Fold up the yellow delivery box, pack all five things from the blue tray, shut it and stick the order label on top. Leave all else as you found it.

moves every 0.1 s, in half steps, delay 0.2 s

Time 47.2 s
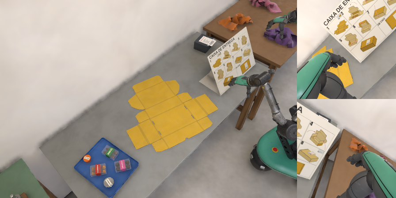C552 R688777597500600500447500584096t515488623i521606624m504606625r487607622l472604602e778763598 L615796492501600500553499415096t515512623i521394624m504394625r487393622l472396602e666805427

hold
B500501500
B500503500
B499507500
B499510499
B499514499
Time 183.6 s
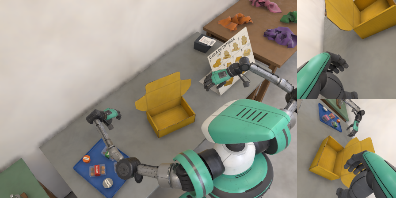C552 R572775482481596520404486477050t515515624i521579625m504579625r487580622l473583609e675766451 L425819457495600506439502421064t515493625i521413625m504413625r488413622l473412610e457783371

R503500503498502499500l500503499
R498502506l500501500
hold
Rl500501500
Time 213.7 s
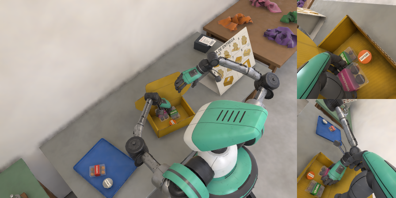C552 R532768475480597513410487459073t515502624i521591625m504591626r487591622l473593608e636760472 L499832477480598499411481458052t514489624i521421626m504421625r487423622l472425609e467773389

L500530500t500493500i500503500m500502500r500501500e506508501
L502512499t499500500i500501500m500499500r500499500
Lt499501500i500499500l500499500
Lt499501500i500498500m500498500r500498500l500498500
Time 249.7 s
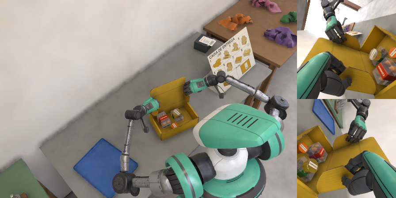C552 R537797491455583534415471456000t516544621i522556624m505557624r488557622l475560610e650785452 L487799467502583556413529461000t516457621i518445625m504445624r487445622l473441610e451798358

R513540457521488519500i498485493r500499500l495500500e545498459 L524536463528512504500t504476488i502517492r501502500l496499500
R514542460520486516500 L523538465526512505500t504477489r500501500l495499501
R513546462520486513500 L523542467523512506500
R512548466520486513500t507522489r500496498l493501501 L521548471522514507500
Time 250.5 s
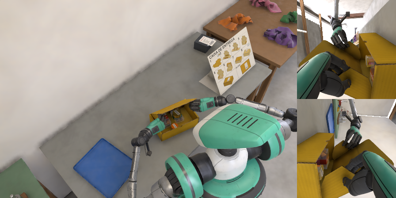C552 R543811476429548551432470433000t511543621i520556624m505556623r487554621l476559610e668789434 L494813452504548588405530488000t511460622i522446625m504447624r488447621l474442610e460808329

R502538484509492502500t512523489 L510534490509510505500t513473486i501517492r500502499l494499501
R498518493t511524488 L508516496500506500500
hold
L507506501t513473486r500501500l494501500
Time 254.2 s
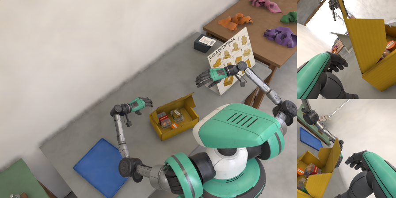C552 R559779489440580504424444467083t515497625i521595626m504595626r488596622l472596607e660786444 L475819481532588534419544462072t515497624i521409626m504409625r487408622l473408608e459797379

L585536544502506501500l500493496
L557544527r500495500e528508522
L528550510l499496498
L507536501
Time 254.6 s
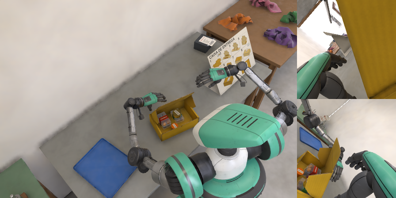C552 R559778489440580504424444467083t515497625i521595626m504596626r488596622l473595607e660786444 L491825492534589532417544466096t515509624i521396625m504396626r487396622l473401605e469798391

hold
hold
hold
hold
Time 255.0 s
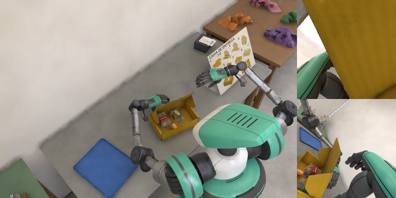C552 R559778489440580504424444467083t515497625i521595626m504596626r488596622l473595607e660786444 L497834494533589532416543466096t515512623i521396625m504393625r487393622l472396603e471799392

R500500500 L500500500
R499500502
hold
R500500500
hold
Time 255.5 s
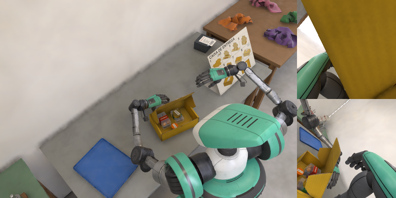C552 R559779489440580504424444467083t515497625i521595626m504596626r488596622l473595607e660786444 L497834494533589532416543466096t515512623i521396625m504393625r487393622l472396602e471799392

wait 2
Rt502501500i500502500
Rt524509501i500510497m500506500r500502500
Rt549539493i502524491m500520499r499513498l498505498
Rt556566475i504540478m500544488r497527492l494512494
Rt532583457i505537475m500544482r496535486l489524483
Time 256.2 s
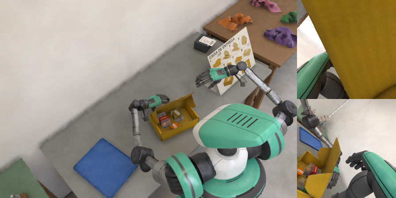C552 R559779489440580504424444467084t520499625i521598625m504597626r488596622l473595607e660787444 L497834494533589532416543466096t515512623i521396625m504393625r487393622l472396602e471799392

Rt498572456m500531483r496534480l490522482
Rt482545472r497521484l493515486
Rt481520488i501503496m500508492r499511489l497506493
Rt489507497m501506494
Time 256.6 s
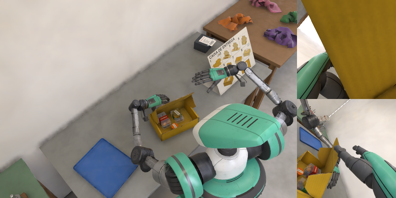C552 R559779489440580504424444467045t576583587i526640601m504645610r484633608l464615594e660786444 L497834494533589532416543466096t515512623i521396625m504393625r487393622l472396602e471799392

Ri500501499l499502497
Rt498501500
hold
Rt499500500
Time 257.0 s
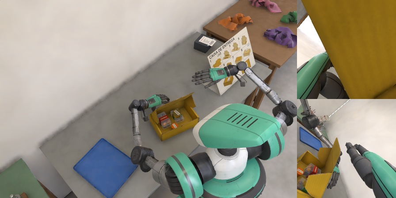C552 R559779489440580504424444467030t556603574i527644597m505654602r483644598l461620589e660786444 L497834494533589532416543466096t515512623i521396625m504393625r487393622l472396602e471799392

hold
hold
hold
hold
R451502474499498502500 L502500497
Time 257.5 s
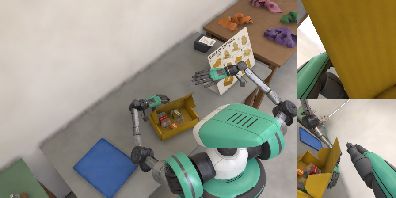C552 R559779489440580504424444467030t555604575i527644597m505654602r483644598l461620589e660786444 L497834494533589532416543466096t515512623i521396625m504393625r487393622l472396602e471799392

R404504450500494503500 L502500494
R386502441502492504500 L501500493
R385502439502494504500 L501498493
R385502440501494506500e432520531 L503498492
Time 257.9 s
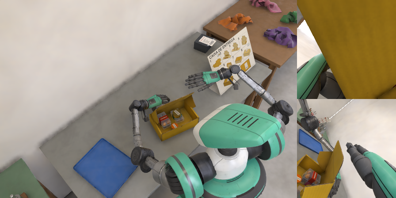C552 R546779482439579502426443464030t555604575i527644597m505654602r483644598l461620589e655789447 L498834494533589532416543466096t515512623i521396625m504393625r487393622l472396602e471800391

R392504443502492507500e431516527 L505498494
R415518456 L504500495
R442530470502496504500 L502500497
R476536476502498504500 L502500497
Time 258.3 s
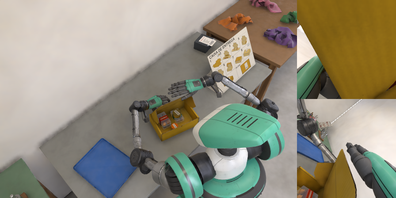C552 R523781470436577500429442460030t555604575i527644597m505654602r483644598l461620589e640794454 L498834492533589532416543466096t515512623i521396625m504393625r487393622l472396602e470801390

R500536477503500502500
R510534477505500504500
R513532474505500504500
R511536476506500502500
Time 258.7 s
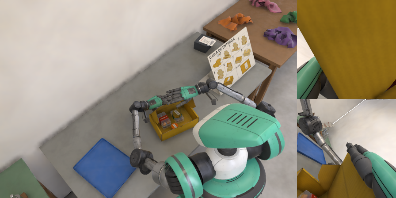C552 R518788464435576501431441458030t555604575i527644597m505654602r483644598l461620589e637798452 L498834492533589532416543466096t515512623i521396625m504393625r487393622l472396602e470801389

R509538479506498505500
R508540481509498507500
R508540481511498509500
R506540482514498508500 Li500498499
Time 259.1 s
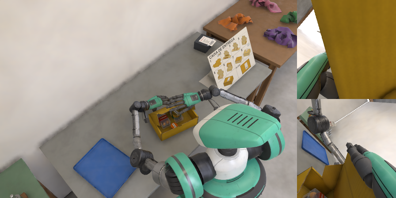C552 R521795459433574506432443455030t555604575i527644597m505654602r483644598l461620588e643800448 L498834492533589532416543466096t515512623i521396625m504393625r487393622l472396602e470801389

R504540485514498508500 Li500497499
R501542493514498508500 Li501496499
R497546500514496508500
R492548507514496511500 Lt501500500i502496499
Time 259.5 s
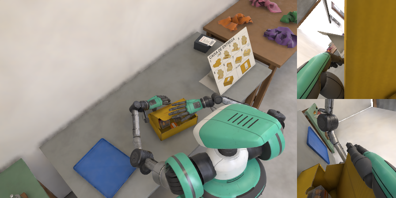C552 R523802456430570515434445448030t555604575i527644597m505654602r483644598l461621588e649802442 L498834492533589532417544466096t514512623i520396625m504393625r487393622l472396602e470801389

R489548511513496510500
R485550519511496509500e484528485 Lt502500500i504494498
R482552526509494507500
R477552533509492507500 Lt503499500i507490497
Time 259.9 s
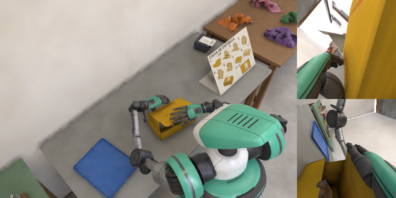C552 R523810456426563524437448442030t555604575i527644597m505654602r483644598l461621588e651806437 L497833492533588533417544465096t514513622i515399625m503393625r487393622l472396602e470801390

R473546537508492506500 Li509489497
R477534535508494506500 Lt503499500i509490497m501501500
R483520528506494505500 Lt502499500i509493498
R498486496488496496500 Lt500499500i509495498
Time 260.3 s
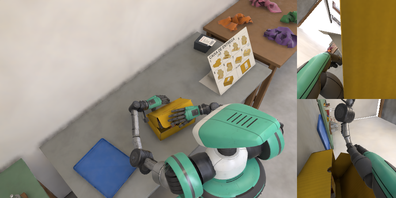C552 R519819463423557530440451437030t555604575i527644597m505654602r483644598l461621588e648811434 L497834492534589532417544465096t516512622i518393624m503393625r487393622l472396602e470801389

R513450467469498488500l500501498 Lt499500501i509497499
R518426461458498482500l499503496 Lt498501500
R515418468458498479500l499503496 Lt499501500i504500500
R508414483456502478500e497450549 Li502501500
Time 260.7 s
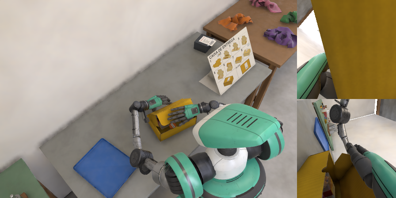C552 R520815461424561524439448440030t555604575i527644597m505654602r483644598l461621588e647810436 L498834492533589532417544466096t516511623i524390623m504394625r487393622l472396602e470801389

R501414496455510480500l500501498e490452548 Li501502501
R498428503455522480500 Li501503501
R495446509456532478500l500502497 Li500503501
R494456513459538478500 Li499504501
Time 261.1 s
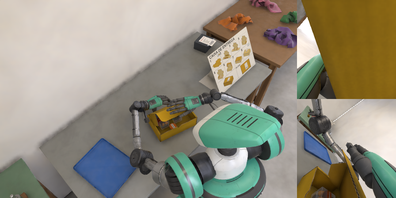C552 R522796456437578501427442465030t555604575i527644597m505654602r483644598l460622587e647800446 L498834492533589532417544466096t515512623i527390623m504394625r487393622l472396602e470801389

R493460515460542476500l499503497 Li498503501
R493464515459544475500 Li498502500
R492464517457544477500 Li497503501
R492464517459544478500 Li496501501
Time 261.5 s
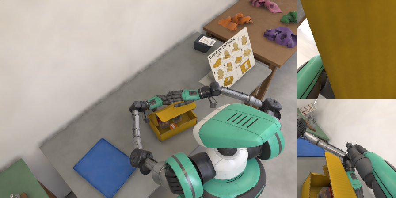C552 R522787459451587492413452505030t555604575i527644597m505654602r483644598l460623585e644792453 L498834492533589532417543466096t515512623i525394624m504394625r487393622l472396602e470801389

R492464517460544476500l500499501 Li497499500
R495464516459544475500
R496468515462540477500
R495480509477524487500
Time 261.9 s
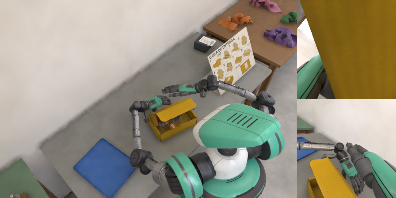C552 R520780462463590478414476546030t555604575i527644597m505654602r483644598l460623585e635786460 L498834492533589532416543466096t515512623i521395624m504394625r487393622l472396602e470801389

R498492503494508495500
hold
R501500498500500500500
R501500498
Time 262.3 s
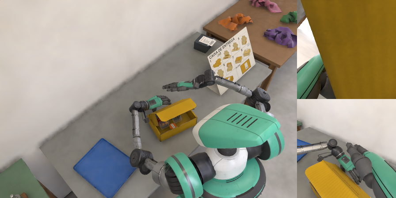C552 R520777464467590470421491561030t555604575i527644597m505654602r483644598l460623585e628781463 L498834492533589532416543466096t515512623i521394624m504394625r487393622l472396602e470801389

hold
Rt501500500i500499501
Rt513491505i499494506m500497503r500500501
Rt523465522i497485515m499486512r501494507l501499502
Rt512435540i495471523m499469520r502486513l504494507
Rt476413545i496470520m499467517r504472519l508488513
Rt445416530i497479512m500468511r504470517l510486513
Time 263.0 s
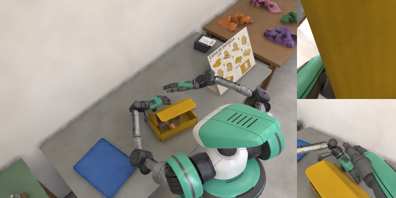C552 R520777464467590470421491561032t562600577i526640600m505652604r483645598l460623585e628781463 L498834492533589532416543466096t515512623i521394624m504394625r487393622l472396602e470801389

Rt446444511i499489505m500481504l507491508
Rt470470499r501488505
Rt489489497i500497501l502496503
Rt494496499
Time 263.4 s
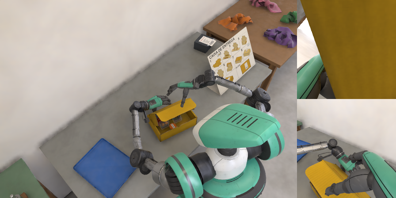C552 R520777464467590470421491561096t529499626i521609623m504610625r487612620l470609599e628781463 L498834492533589532416543466096t515512623i521394624m504394625r487393622l472396602e470801389

hold
hold
hold
hold
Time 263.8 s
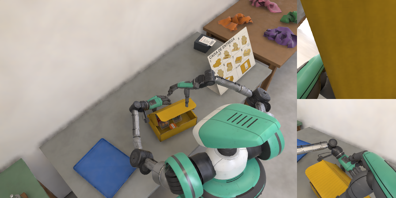C552 R520777464467590470421491561096t517488623i521606624m504607625r487607622l472605602e628781463 L498834492533589532416543466096t515512623i521394624m504394625r487393622l472396602e470801389

hold
R496534486496504505500
R493570474490506510500
R492586468489504511500
R494582469492500514500
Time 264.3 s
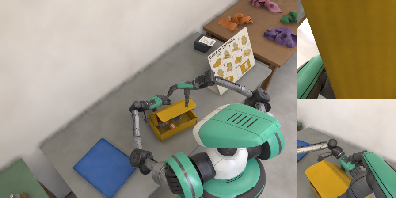C552 R519779463466589470422491562096t515488623i521606624m504607625r487607622l472605602e629783462 L498834492533589532416543466096t515512623i521394624m504394625r487393622l472396602e470801389

R494572475498488519500
R496560479506476528500
R496552489515474532500
R494548498520476529500m500498501
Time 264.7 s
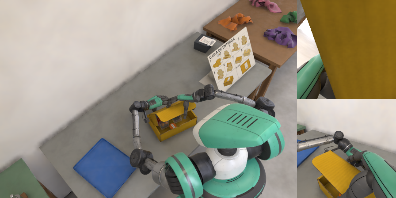C552 R517796456457583464422486561096t516487623i521606624m504607625r487607622l472605602e637794455 L498834492533589532416543466096t515512623i521394624m504394625r487393622l472396602e470801389

R487544507522480515500t497504501m500497501
R480538515524482499500t496505501i500496501m500496501r500499500 Li501499500
R474526520528486484500t495506502i499496502 Li502499500
R471520520534490473500t494507502i499495502m500496501
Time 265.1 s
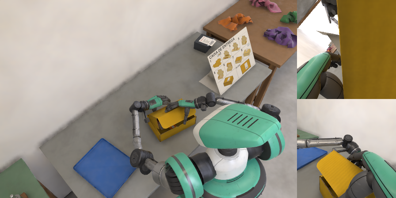C552 R516805455446577466419464546096t518484622i521609623m504609624r487607622l472605602e643799449 L498834492533589532417543466096t515512623i520395624m504394625r487393622l472396602e470801389

R471516518539494467500i499494502m500496501e440478537
R473514515542496467500t494508502i500492502r500501500
R478514508544498471500t494508502i501492503m501497501
R486516502544498476500i501493502m501500500
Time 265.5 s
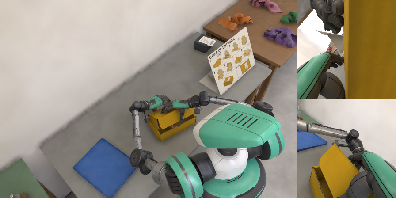C552 R511811460462591484410467529096t517485622i520609623m504606625r487606622l472605602e633797455 L498834492533589532417544466096t515512623i521394624m504394625r487393622l472396602e470801389

R492518494535500479500i501492502m500502499 Li502500500
R499522489522502482500i501491503m500502500
R501526488510502485500i501491503
R505526491502504484500i501489503m500501500
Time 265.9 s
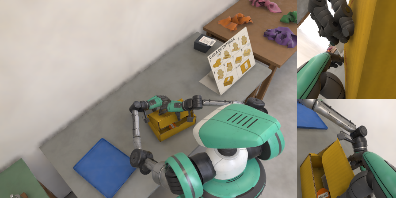C552 R508813461476597510405475520096t515489623i520607623m505604626r487607622l472605602e624795458 L498834492533589532417544466096t515512623i521394624m504394625r487393622l472396602e470801389

R504520495500504487500i502489503 Li502500500
Ri502488503 Li502501500
R500510503i502486504 Li502502500
hold
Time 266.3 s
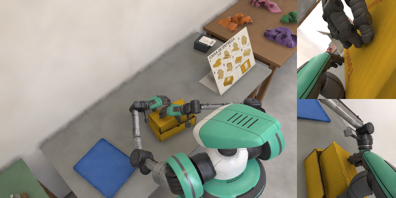C552 R509817459486597518404482522096t516489623i520606624m504606625r487607622l472605602e621795458 L498834492533589532417544466096t515512623i521394624m504394625r487393622l472396602e470801389

Li502503501
Li502503501
Rt494505501 Li502505502
Li502506502
R504508501495500491500i502487503 Li502507502
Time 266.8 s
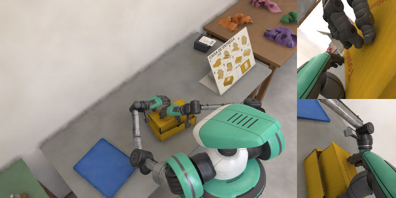C552 R509817459485597518404481523096t516488623i521605625m504607625r487607622l472605602e621796458 L498834492533589532417544466096t515512623i521397624m504394625r487393622l472396602e470801389

R510508497493504487500 Li501507502
R512506494490506484500t493506501 Li501506502
R515502491490508484500 Li501506501
R515502491490508484500 Li501504500
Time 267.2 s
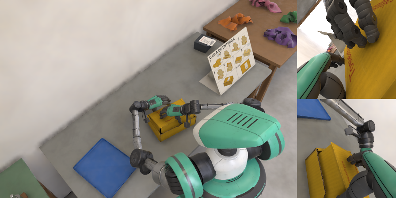C552 R510818458489598516404485526096t516488623i522606624m504607625r487607622l472605602e620795458 L498834492533589532417544466096t515512623i521402626m504394625r487393622l472396602e470801389

R514508488490506487500 Li501501500
R511514486489506491500t499501500i500491502 Li501498500
R510518485488508496500t503497499
R507520485491506498500t505495499i499495501 Li500499500
